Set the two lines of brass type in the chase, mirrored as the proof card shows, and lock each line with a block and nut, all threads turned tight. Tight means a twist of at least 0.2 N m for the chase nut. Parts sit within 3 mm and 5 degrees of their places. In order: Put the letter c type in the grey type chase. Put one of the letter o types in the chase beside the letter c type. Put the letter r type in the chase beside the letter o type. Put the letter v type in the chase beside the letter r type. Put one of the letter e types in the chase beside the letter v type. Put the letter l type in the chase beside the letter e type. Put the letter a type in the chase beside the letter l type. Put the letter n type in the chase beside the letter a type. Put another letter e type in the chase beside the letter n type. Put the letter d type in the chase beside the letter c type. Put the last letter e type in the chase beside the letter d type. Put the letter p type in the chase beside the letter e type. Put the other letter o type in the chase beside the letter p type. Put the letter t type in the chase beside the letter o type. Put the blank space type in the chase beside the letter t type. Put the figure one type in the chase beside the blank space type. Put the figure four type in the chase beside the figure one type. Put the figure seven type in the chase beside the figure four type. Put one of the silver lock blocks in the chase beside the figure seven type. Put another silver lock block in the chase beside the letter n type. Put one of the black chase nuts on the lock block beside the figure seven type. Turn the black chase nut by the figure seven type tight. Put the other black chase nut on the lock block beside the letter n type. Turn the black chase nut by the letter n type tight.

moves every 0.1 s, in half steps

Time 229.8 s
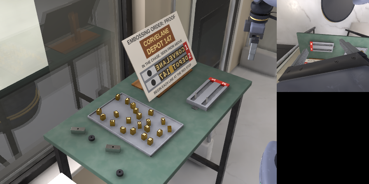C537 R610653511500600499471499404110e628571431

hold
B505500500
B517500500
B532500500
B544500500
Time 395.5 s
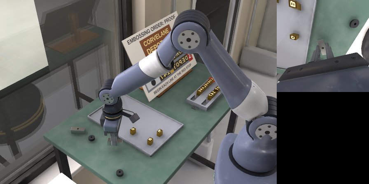C537 R479710450500600500491500400019e536593436

R587454557500476500500
R612480574500466500500
R624492581500464500500
R628496583502462498500
R628500583502462498500
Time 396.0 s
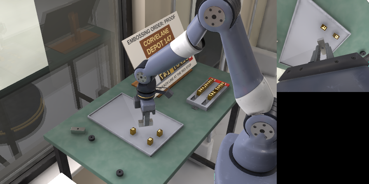C537 R510706470500600500523500403019e555582444

R627500585502462498500
R625500585502462498500
R625500585502462498500
R627500585502462498500
R627500585502462498500
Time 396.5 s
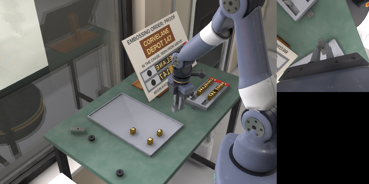C537 R544706494499600500556500417019e572578454

R624500583502464498500
R622500581500464498500
R608500572500468498500
R589500559502474498500
R558500537502482498500
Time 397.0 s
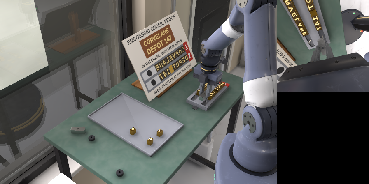C537 R570706511499600499576500435019e585579463

R531502522502490498500
R511504511
R502504504
R500502500
hold
hold
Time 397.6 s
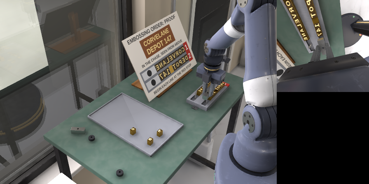C537 R574707514500600500579500438019e587580465

hold
hold
R498500498
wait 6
R500502500
R500506500
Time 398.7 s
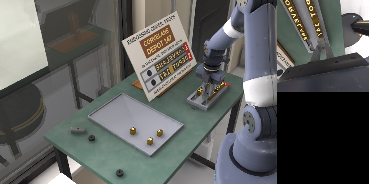C537 R574707514500600500579500438019e586580465

R502508500
R502508500
R500510500
R500510498
R500510498
